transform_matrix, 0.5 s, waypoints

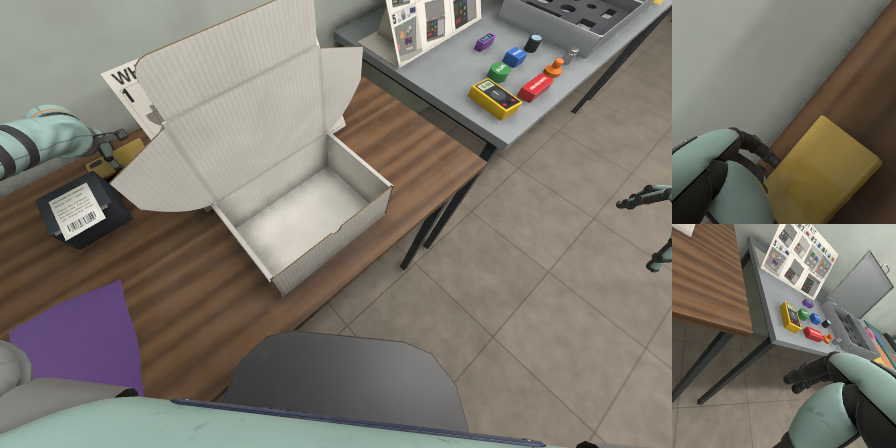R 355 -406 190, 0 0 -100, 100 0 0, 81, tips 13 -10 103, 18 89 104, 3 90 105. L 549 597 23, 1 1 -100, -75 -66 -1, 43, tips 13 -3 101, 12 -79 100, 5 -38 52. Base. Head 6 54. Camera 130 8 566, 47 6 -88, 10 -100 -1
right matrix: -0.001 1.000 -0.003 0.355 1.000 0.001 0.000 -0.406 0.000 -0.003 -1.000 0.190; gripper: 0.081; thumb: 0.013 -0.010 0.103; index: 0.018 0.089 0.104; middle: 0.003 0.090 0.105
left matrix: 0.662 -0.750 0.010 0.549 -0.750 -0.662 0.008 0.597 0.001 -0.012 -1.000 0.023; gripper: 0.043; thumb: 0.013 -0.003 0.101; index: 0.012 -0.079 0.100; middle: 0.005 -0.038 0.052
base: 0.000 0.000 0.000
head: 0.098 0.949

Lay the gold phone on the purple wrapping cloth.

right matrix: -0.001 1.000 -0.002 0.355 1.000 0.001 0.000 -0.406 0.000 -0.002 -1.000 0.190
left matrix: 0.667 -0.745 -0.001 0.548 -0.745 -0.667 0.002 0.597 -0.002 -0.001 -1.000 0.042; gripper: 0.028; thumb: 0.013 -0.009 0.100; index: 0.013 -0.068 0.100
